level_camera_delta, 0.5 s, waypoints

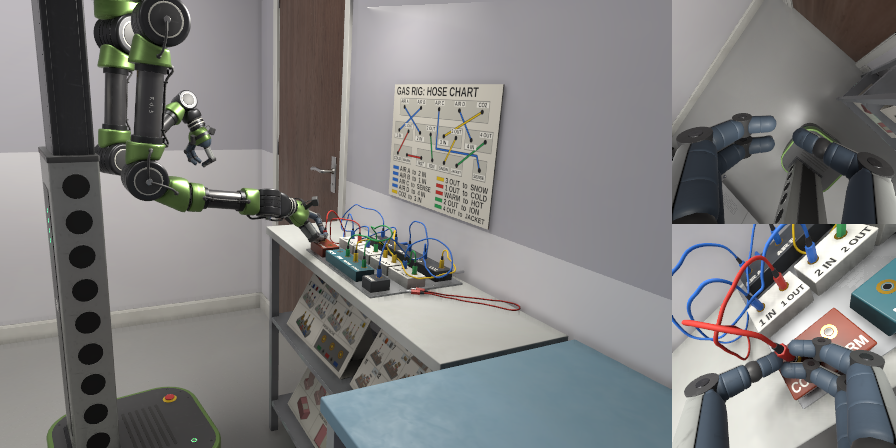R -20 432 1575, 72 66 22, -6 37 -93, 1, tips 0 -10 129, 12 13 131, -12 3 129. L -497 276 1943, -9 94 33, 86 24 -44, 16, tips 0 17 130, 12 -16 131, -12 -16 130. Base. Camera 1334, 1 24 97, 100 -3 0

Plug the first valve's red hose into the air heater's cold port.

R497503499498500507499t500508496i500490495m500498499 L500500500500500500501t500500500i500501500m500501500 B500500500
